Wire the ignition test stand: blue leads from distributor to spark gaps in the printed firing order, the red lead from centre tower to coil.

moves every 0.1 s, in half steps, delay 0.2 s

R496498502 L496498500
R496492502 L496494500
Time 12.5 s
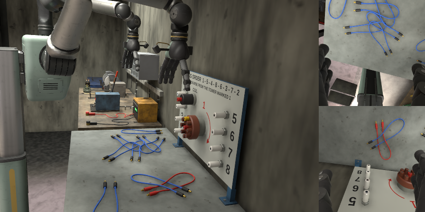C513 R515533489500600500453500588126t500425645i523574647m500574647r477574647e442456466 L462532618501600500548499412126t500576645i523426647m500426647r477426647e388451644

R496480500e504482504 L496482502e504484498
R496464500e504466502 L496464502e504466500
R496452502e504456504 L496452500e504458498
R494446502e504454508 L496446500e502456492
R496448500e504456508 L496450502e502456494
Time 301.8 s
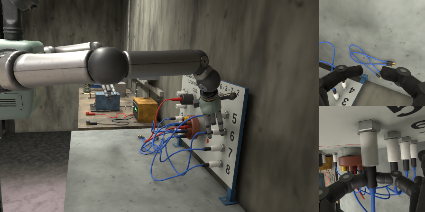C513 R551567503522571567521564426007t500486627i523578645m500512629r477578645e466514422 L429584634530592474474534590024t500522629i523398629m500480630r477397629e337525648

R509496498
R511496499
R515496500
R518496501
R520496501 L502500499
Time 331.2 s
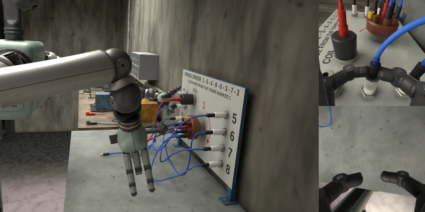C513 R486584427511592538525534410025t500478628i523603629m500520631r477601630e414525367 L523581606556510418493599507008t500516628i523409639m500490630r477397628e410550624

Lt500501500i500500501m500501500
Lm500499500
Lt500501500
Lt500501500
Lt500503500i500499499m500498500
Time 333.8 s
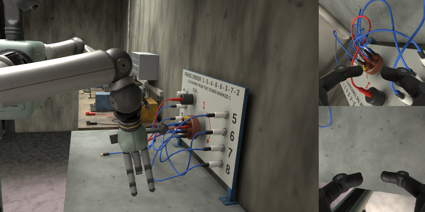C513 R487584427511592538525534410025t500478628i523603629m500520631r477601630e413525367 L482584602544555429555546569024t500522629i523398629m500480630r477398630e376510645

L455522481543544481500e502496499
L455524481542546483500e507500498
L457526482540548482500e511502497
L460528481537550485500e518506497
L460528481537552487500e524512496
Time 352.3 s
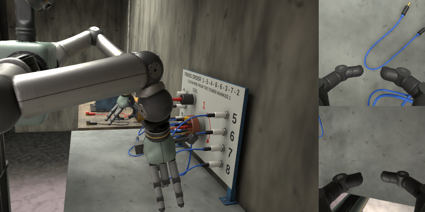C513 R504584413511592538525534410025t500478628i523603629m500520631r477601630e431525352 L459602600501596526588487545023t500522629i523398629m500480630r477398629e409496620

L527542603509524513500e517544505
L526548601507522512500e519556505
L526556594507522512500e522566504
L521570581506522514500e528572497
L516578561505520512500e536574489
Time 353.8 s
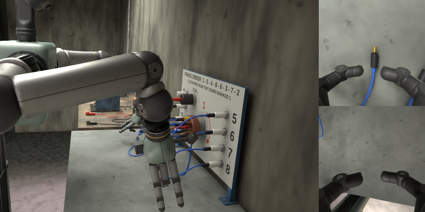C513 R504584413511592538525534410025t500478628i523603629m500520631r477601630e431525352 L471635644490592539599507509023t500522629i523398629m500480630r477398629e419526621

L502536507e516542488
L499532502502498501500
L495526503
L498520501
L498518499
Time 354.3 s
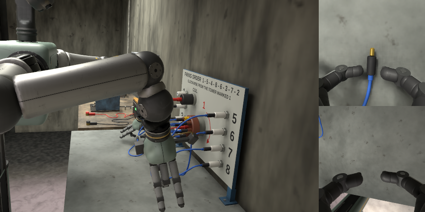C513 R504584413511592538525534410025t500478628i523603629m500520631r477601630e431525352 L471644645487590541599509512023t500522629i523398629m500480630r477398629e422534618

L498510499
hold
L496506499500500500500t500501502
Lt500502502
L496504499t500501502m500502500
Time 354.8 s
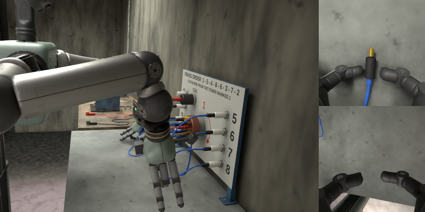C513 R504584413511592538525534410025t500478628i523603629m500520631r477601630e431525352 L472647646488590541599507512022t500520627i523398629m500480630r477398629e423536617

Lt500497502m500505500
hold
Lt500497501m500505500
Lt500497501m500505500
Lm500505500
Lt500497501m500502500
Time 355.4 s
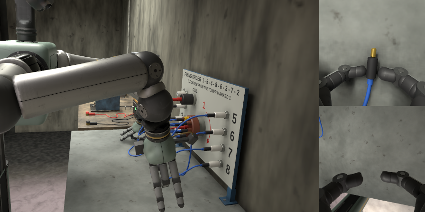C513 R504584413511592538525534410025t500478628i523603629m500520631r477601630e431525352 L472647645488590541599507512015t500518628i523398629m500485630r477398629e423536617

Lt500499499i500501501m500505497r500501501
Lt500492495i500504504m500516489r500505504
Lt500485491i500506505m500525481r500506505
Lt500484490i500506505m500526480r500506505
Lt500483490i500506505m500526481r500506505
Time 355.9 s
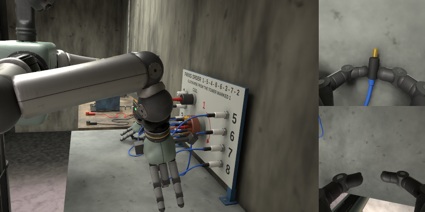C513 R504584413511592538525534410025t500478628i523603629m500520631r477601630e431525352 L472647645488590541599507512009t500516627i523398630m500489629r477399630e423536617

Li500506505r500506505
Lt500483490i500507505r500506505
Lr500506505
L496500501
L496474501i500504502r500506505
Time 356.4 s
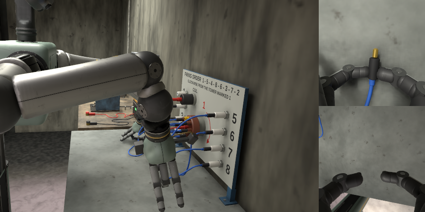C513 R504584412511592538525534410025t500478628i523603629m500520631r477601630e431525352 L472647645487590541599508512008t500515627i523408638m500490629r477400632e423536617

L498442501499502498500i500504503r500507505
L497410495491508495500t500484490i500505503m500525482r500507505
L493394488481516493500t500488493i500505503m500520487r500507505
L493388479470524488500t500491495i500502501m500515491r500507504
L493388471463530485500t500490495i500501500m500517490
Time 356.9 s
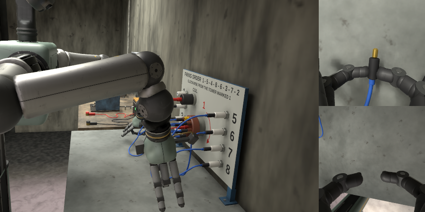C513 R504584413511592538525534410025t500478628i523603629m500520631r477601630e431525352 L471636645490592539599507509008t500515627i523414642m500490630r477408638e418529621

L494392461460534481500t500488493m500519487r500502501
L497400451459538476500t500486491m500522485r500504502
L495406443458540472500t500484490i500502501m500524483
L494412438460538470500t500483489i500503501m500526480
L495418430463538467500r500503501
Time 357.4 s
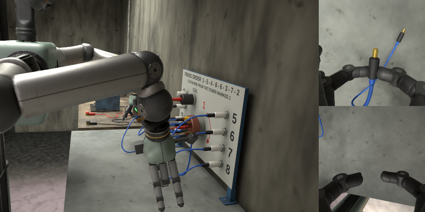C513 R504584413511592538525534410025t500478628i523603629m500520631r477601630e431525352 L471607634513599506597489480008t500515628i523418643m500490630r477415642e391517632

L496422424465538463500i500502501
L499424423468536460500i500502501r500502501
L501426430468532458500r500502501
L507430444469532454500
L516434465472530453500
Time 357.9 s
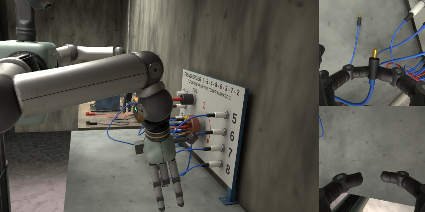C513 R504584413511592538525534410025t500478628i523603629m500520631r477601630e431525353 L471584614539586466575449458007t500515628i523421645m500490630r477420644e368521635

L526440495472528451500
L537448523473524449500
L556460547477518450500
L574470554481514455500
L590486527489508474500e586490503
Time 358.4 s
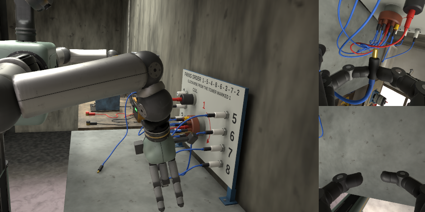C513 R504584413511592538525534410025t500478628i523603629m500520631r477601630e431525353 L478566608557550435531413461007t500515628i523422645m500490630r477422645e360525635

L601500489
L601506457
L589516442500498500500
L569514446
L548512461
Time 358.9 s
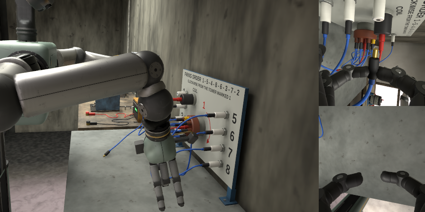C513 R504584413511592538525534409025t500478628i523603629m500520631r477601630e431525353 L500562613560532427509406467007t500515628i523422645m500490630r477422645e382523635

L524506480
Lt500485491i500502500m500525483r500502501
Lt500488494i500504501m500520488r500504502
Lt500491496i500504501m500515492
Lt500489494i500501500m500518489r500502500
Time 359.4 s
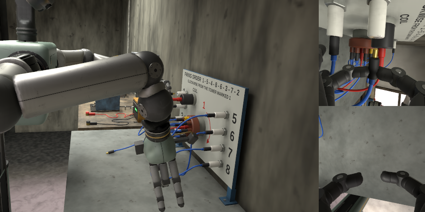C513 R504584413511592538525534410025t500478628i523603629m500520631r477601630e431525352 L514565602561532427509406467007t500515628i523423645m500490630r477422645e392525633

Lt500487493i500498500m500521487r500500499
L499498498t500485491i500497499m500523483
L499498496t500483489m500527480r500499500
Lt500481488m500529477
Li500499500
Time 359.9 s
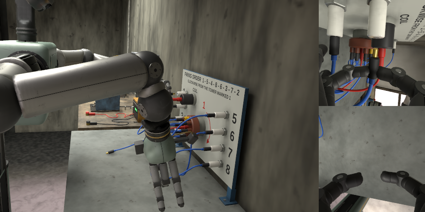C513 R504584413511592538525534410025t500478628i523603629m500520631r477601630e431525352 L514565602561532427510406467008t500515628i523424646m500490630r477423645e392525633

hold
hold
hold
L498496501497506503500
L498496506496510507500t500483489m500528479
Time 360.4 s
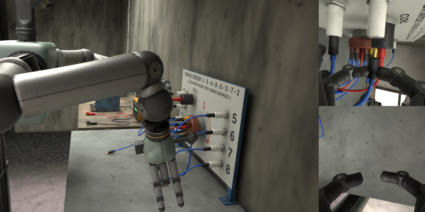C513 R504584413511592538525534410025t500478628i523603629m500520631r477601630e431525352 L515565602561532427510406467007t500515628i523422645m500489630r477422645e392525633

L504496509497512510500t500482488m500528478
L506496510497512510500m500529477
L510494509498508506500t500484490i500502500m500526481r500502501
L513496506t500487493i500504501m500521487r500504502
L515498504t500491495m500516491
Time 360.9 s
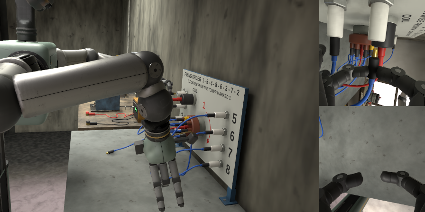C513 R504584413511592538525534410025t500478628i523603629m500520631r477601630e431525352 L516565604553533422513406469007t500514628i523422645m500489630r477422645e399524630

L515498504i500500501r500502500
L510498503500500500500t500490494i500498500m500518489r500500499
Lt500488493i500498499m500520487r500499499
Lt500486491m500523484r500498499
Lt500484490i500499499m500525482
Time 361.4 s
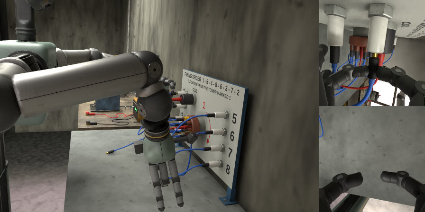C513 R504584413511592538525534410025t500478628i523603629m500520631r477601630e431525352 L519565605551534421513406469008t500515629i523424646m500489631r477425646e405524628

Lt500483489m500528479
Lt500481487m500530476
L503498503i500499500
L507498504
L513498506
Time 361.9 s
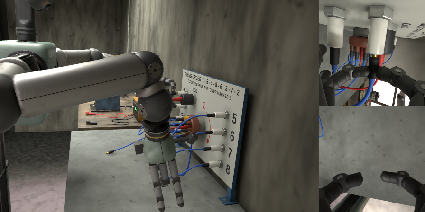C513 R504584413511592538525534410025t500478628i523603629m500520631r477601630e431525352 L519565605551534421513406469007t500515628i523423645m500490631r477423645e405524628

L517498507
L519498507
L521498508
L517498507
hold
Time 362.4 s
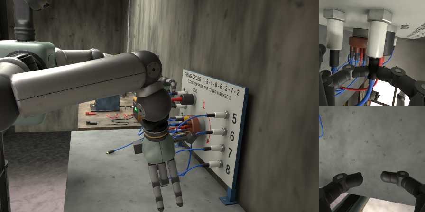C513 R503584413511592538525534410025t500478628i523603629m500520631r477601630e431525353 L521565606551534421513406469007t500514628i523422645m500489631r477423645e408524627

hold
hold
L505498504t500485490m500525482
L496498499500500500500t500494497m500511495
L497498497t500501500m500501500
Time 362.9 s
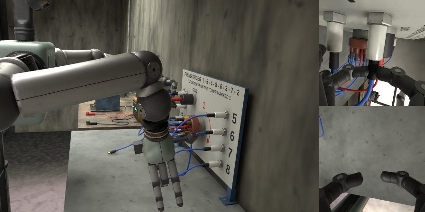C513 R503584413511592538525534410025t500478628i523603629m500520631r477601630e431525353 L521565605551534421513406469007t500514628i523422645m500489630r477423645e409524626

Lm500501500
Lm500500499
Lt500501500m500500499
Lt500502500i500498499m500498500r500498499
Lt500507501i500492496m500493500r500491496
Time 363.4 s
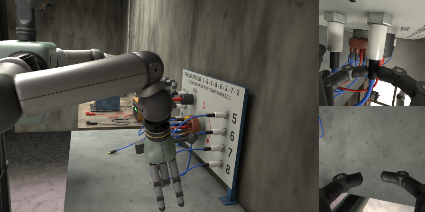C513 R504584413511592538525534410025t500478628i523603629m500520631r477601630e431525353 L521565606551534421513406469010t500516629i523422645m500488631r477423645e408524627

Lt500509501i500486492m500491500r500484491
L496496499t500506500i500486492r500484490
Lt500501500i500487491m500497500r500485490
Li500489491m500501500r500489492
Lt500498500i500491493m500501500r500493495
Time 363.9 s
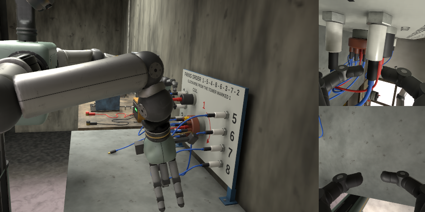C513 R504584413511592538525534410025t500478628i523603629m500520631r477601630e431525352 L521565605550534420513406469026t500523629i523410639m500480631r477410638e408524627

Lr500496497
L498500501
hold
hold
hold
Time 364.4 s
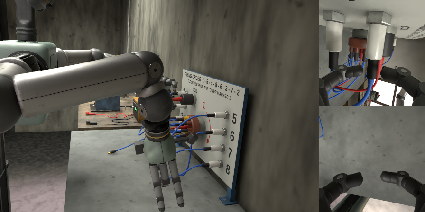C513 R504584413511592538525534410025t500478628i523603629m500520631r477601630e431525352 L521565605550534420513406469024t500522629i523397629m500480631r477397629e407524627

L477490516
L455484529
L425486523
L403494504
L396514488509500505500
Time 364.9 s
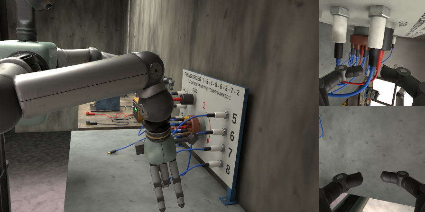C513 R504584413511592538525534410025t500478628i523603629m500520631r477601630e431525352 L515563609551534421514406469024t500522628i523398629m500480631r477397629e403523629

L397536475518500511500
L405550469527500516500
L411562469536500520500
L415572470541502524500
L420576474543502524500
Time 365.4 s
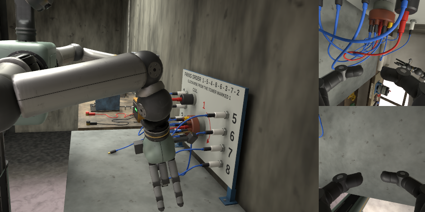C513 R504584413511592538525534410025t500478628i523603629m500520631r477601630e431525352 L487572604548550428522414455024t500522628i523398629m500480631r477397629e378519635

L420578474546500527500
L421578472550500528500
L423578472550500528500
L425578473546500527500e529500500
L428584474545500525500e549504497
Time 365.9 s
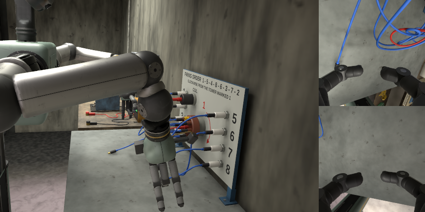C513 R504584413511592538525534410025t500478628i523603629m500520631r477601630e431525353 L465595597530585458540448424024t500522628i523398629m500480631r477397629e369519635

L436590476543500524500
L448594479543500524500
L461592483539500523500
L478578488527500516500
L490558493516498509500e563528484
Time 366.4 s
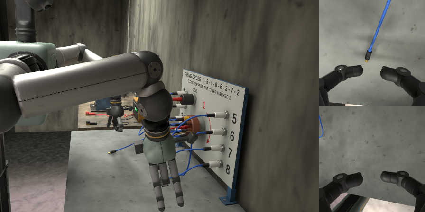C513 R504584413511592538525534410025t500478628i523603629m500520631r477601630e431526353 L447620591507600498547494412024t500522628i523398629m500480631r477397629e385518634

L494530498e527526493
hold
hold
hold
hold
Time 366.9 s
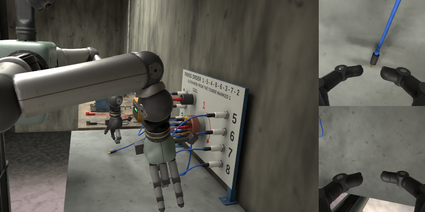C513 R504584413511592538525534410025t500478628i523603629m500520631r477601630e431525352 L445631590501600508548507412024t500522628i523398629m500480631r477397629e401523630

hold
hold
L499498502
hold
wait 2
L497514497499506504500
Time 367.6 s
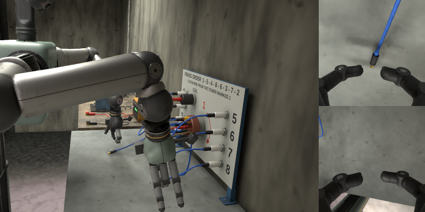C513 R504584413511592538525534410025t500478628i523603629m500520631r477601630e431525352 L446630590501600508548507412024t500522628i523398629m500480631r477397629e401522630

L495528496497514510500
L495540496494518515500
L493546494494518515500
L493542494495514511500
L495536496498508506500
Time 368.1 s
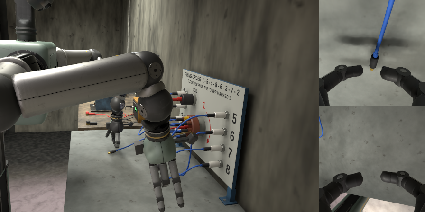C513 R504584413511592538525534410025t500478628i523603629m500520631r477601630e431525352 L445637590494600505538507408024t500522628i523398629m500480631r477397629e405525628

L496530499499502502500e510524494
L498526499e503530497
L498514501500500500500
hold
hold
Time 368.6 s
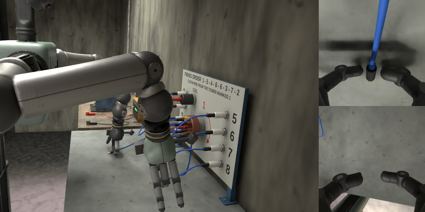C513 R504584413511592538525534410025t500478628i523603629m500520631r477601630e431525352 L445646589489599504532508406024t500522628i523398629m500480631r477397629e409531626

hold
hold
hold
L498500501
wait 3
Lt500497501m500504500
Lt500496501m500505500
Lt500496500m500505500
Lt500496500m500505500
Lt500497500m500505500
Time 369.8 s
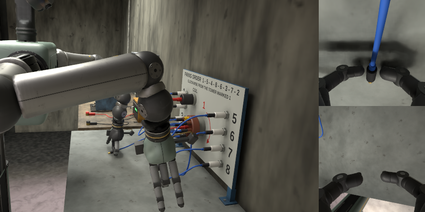C513 R504584413511592538525534410025t500478628i523603629m500520631r477601630e431525352 L444647589489599505532508406019t500520629i523398629m500482631r477397629e409532626

Lt500497500m500505500
Lt500498498m500505497
Lt500491493i500503502m500516489r500503502
Lt500485489i500506505m500524481r500506505
Lt500483488i500506505m500526480r500506505
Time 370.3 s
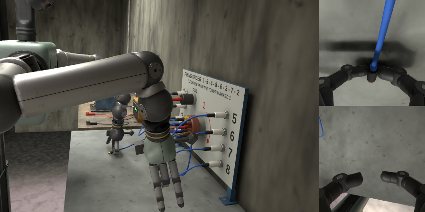C513 R504584413511592538525534410025t500478628i523603629m500520631r477601630e431525352 L444647589489599505532508406011t500517630i523398629m500487631r477397629e409532626

Lt500483490i500506505m500526481r500506505
Li500506505r500506505
Li500507505r500507505
Li500506504m500527481r500506504
hold
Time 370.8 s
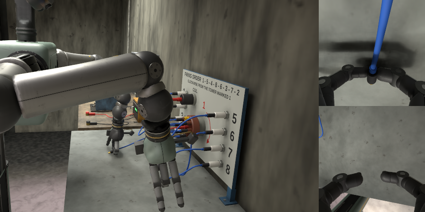C513 R504584413511592538525534410025t500478628i523603629m500520631r477601630e431525352 L445647589489599505532508406007t500514627i523406636m500489629r477406636e409532626

L496482499i500504502r500504503
L496452499i500504502m500527480r500504503
L501422498i500504502r500503502
L504400493i500505502r500499499
L506388487501486498500e489440503
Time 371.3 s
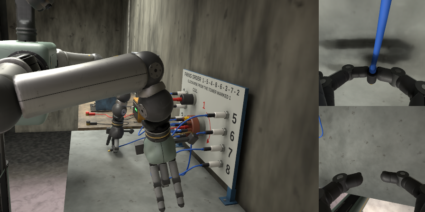C513 R504584413511592538525534410025t500478628i523603629m500520631r477601630e431525352 L444642589489599505532508406007t500514627i523414641m500489629r477413641e408530627

L509382484504462493500i500505502e493424496
L512384480507444490500e494418492
L515388477506434487500e493416488
L515396477504432487500e492422483
L515404477504432487500e493424479
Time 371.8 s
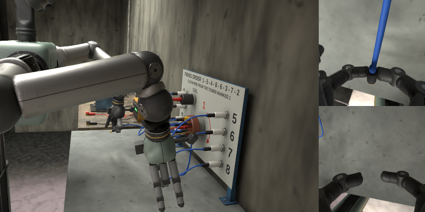C513 R504584413511592538525534410025t500478628i523603629m500520631r477601630e431525352 L447612585494600505555507417007t500514627i523420644m500489629r477416643e403512628

L517414476501432488500e496434478
L520418474500430485500e495432474
L522426473498430485500e499442473
L525434470496432484500e504458476
L532440467496432484500e509450467
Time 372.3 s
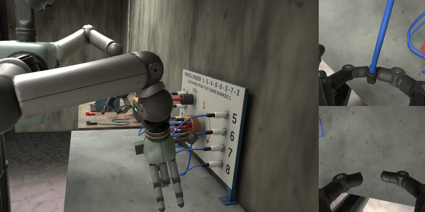C513 R504584413511592538525534410025t500478628i523603629m500520631r477601630e431525353 L453586577504600507595498468007t500514627i523421644m500489629r477416643e400491622

L538448467494430484500e515452463
L543454464492430483500e524466465
L549464460490432485500e534478468
L557472458488432484500e544482462
L566478456488432482500
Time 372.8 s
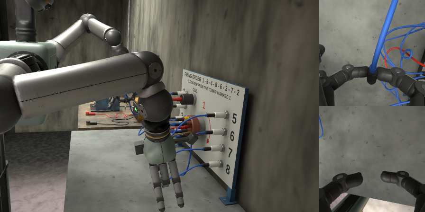C513 R504584413511592538525534410025t500478628i523603629m500520631r477601630e431525353 L461571569514599508595485527007t500514627i523421644m500489629r477416643e403479614

L571484453488434482500
L574492452486434482500
L577500455484434481500
L577510463483434481500
L576522471481434480500e554524463
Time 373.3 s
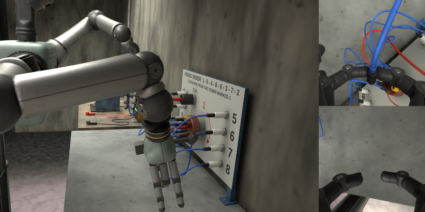C513 R504584413511592538525534410025t500478628i523603629m500520631r477601630e431525353 L480565557523597509557479579007t500514627i523421644m500489629r477416643e418476602

L578536480478434481500e553532467
L577550490480440482500e553544473
L579566501480446482500e551556479
L568570510485462487500e544564490
L550558516493482494500e535560495
